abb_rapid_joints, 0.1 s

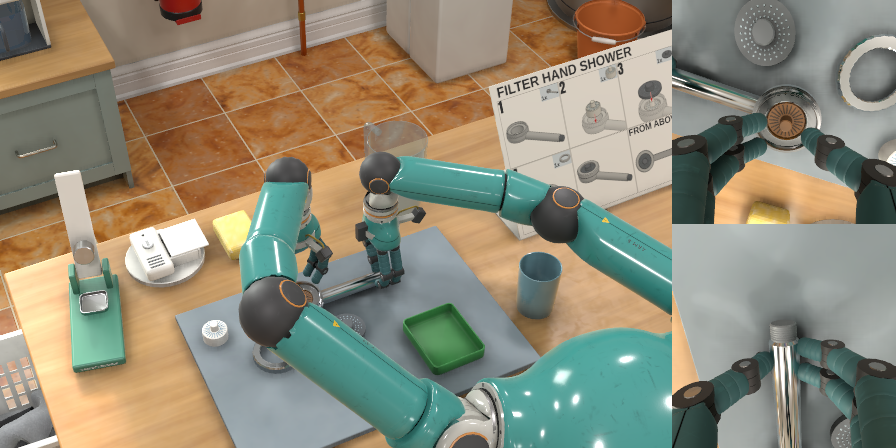R joints 134 3 -74 38 98 -97 -122, 515 189 35, 0 0 -100, -99 -11 0, 17, tips 0 -16 145, 12 18 146, -12 18 146. L joints -2 136 32 93 -49 79 136, 490 343 96, 3 -5 -100, -37 93 -6, 28, tips 0 23 145, 12 -22 147, -12 -22 147. Torso joints 368. Base. Camera -691 636 1351, 70 -21 -68, -31 -95 -2
T_ROB_R: MoveAbsJ [134.1,2.6,-73.8,37.5,98.3,-96.6,-122.1], vmax, fine, tool0;
T_ROB_R: g_MoveTo 16.9;
T_ROB_R: Set_thumb [0.0,-16.4,145.1];
T_ROB_R: Set_index [11.5,17.6,145.7];
T_ROB_R: Set_middle [-11.5,17.7,145.6];
T_ROB_L: MoveAbsJ [-2.4,136.3,31.9,92.6,-48.8,79.3,135.7], vmax, fine, tool0;
T_ROB_L: g_MoveTo 27.6;
T_ROB_L: Set_thumb [0.0,22.8,145.4];
T_ROB_L: Set_index [11.5,-22.0,146.8];
T_ROB_L: Set_middle [-11.5,-21.7,146.8];
Set_torso [368.4];
Set_base [0.0,0.0,0.0];

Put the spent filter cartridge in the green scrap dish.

T_ROB_R: MoveAbsJ [134.1,2.6,-73.8,37.4,98.3,-96.6,-122.1], vmax, fine, tool0;
T_ROB_R: g_MoveTo 2.3;
T_ROB_R: Set_thumb [0.0,12.1,130.8];
T_ROB_R: Set_index [11.5,-8.5,132.9];
T_ROB_R: Set_middle [-11.5,-8.6,132.8];
T_ROB_L: MoveAbsJ [-3.5,136.7,31.7,91.7,-49.0,78.4,134.7], vmax, fine, tool0;
T_ROB_L: Set_thumb [0.0,22.2,145.4];
T_ROB_L: Set_index [11.5,-21.6,146.8];
T_ROB_L: Set_middle [-11.5,-21.1,146.8];
Set_base [-0.1,0.0,0.0];
